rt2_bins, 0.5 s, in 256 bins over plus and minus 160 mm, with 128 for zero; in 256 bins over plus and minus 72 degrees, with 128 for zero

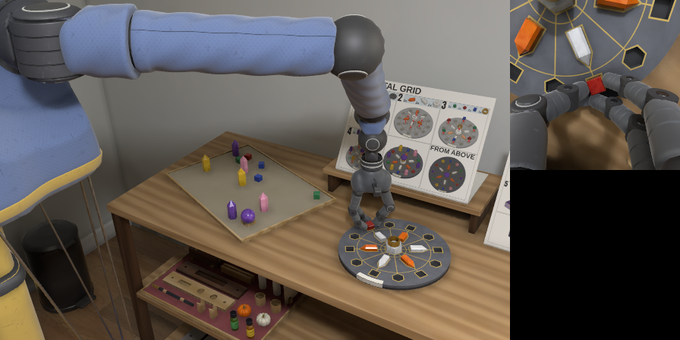R 764 -514 39, -1 -1 -100, -66 75 0, 7, tips 0 -19 177, 15 18 178, -15 3 176. Base. Camera -411 -1238 981, 62 62 -48, 68 -73 -7

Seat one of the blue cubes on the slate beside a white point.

0 128 128 128 128 128 128 202 128 120 128 128 135 128 128 142 129 128 128 128
